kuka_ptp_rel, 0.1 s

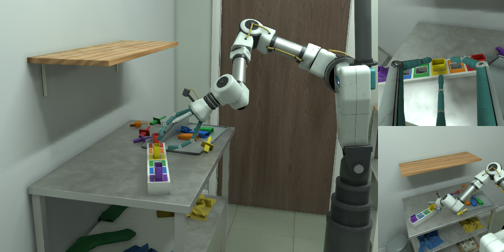R joints 120 10 -126 115 41 -62 -121, 679 125 109, 75 16 -64, -15 -90 -41, 57, tips 0 -35 199, 31 18 200, -30 17 199. Torso joints 262. Base. Camera 292 1532 567, 20 -94 -27, -98 -21 1

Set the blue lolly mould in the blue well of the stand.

PTP_REL {A1 -1.00, A2 2.36, A3 1.88, A4 1.41, A5 1.09, A6 -2.33, A7 6.45}
GRIP(58.6)
